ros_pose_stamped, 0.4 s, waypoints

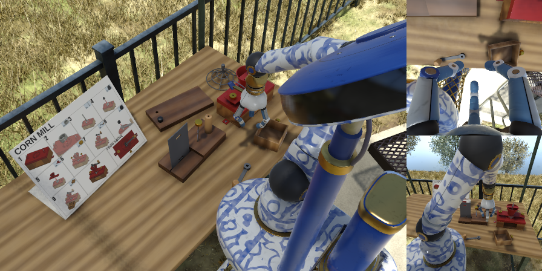R 336 -212 191, -1 -1 -100, -44 -90 1, 46, tips 0 -31 146, 27 15 146, -27 16 147. Base. Camera -157 588 1233, 42 -47 -77, -74 -67 0
pose: {position: {x: 0.3364, y: -0.2125, z: 0.1911}, orientation: {x: 0.974, y: -0.228, z: -0.002, w: 0.005}}
gripper: {position: 0.0458}
thumb: {thumb_x: 0.0000, thumb_y: -0.0308, thumb_z: 0.1463}
index: {index_x: 0.0268, index_y: 0.0154, index_z: 0.1464}
middle: {middle_x: -0.0268, middle_y: 0.0155, middle_z: 0.1466}
base: {forward: 0.0000, left: 0.0000, turn_left: 0.000}

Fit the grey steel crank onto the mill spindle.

pose: {position: {x: 0.2973, y: -0.1644, z: 0.0483}, orientation: {x: 0.923, y: -0.386, z: 0.001, w: 0.003}}
gripper: {position: 0.0457}
thumb: {thumb_x: 0.0000, thumb_y: -0.0301, thumb_z: 0.1464}
index: {index_x: 0.0266, index_y: 0.0148, index_z: 0.1467}
middle: {middle_x: -0.0268, middle_y: 0.0155, middle_z: 0.1465}
base: {forward: -0.0002, left: 0.0000, turn_left: 0.000}
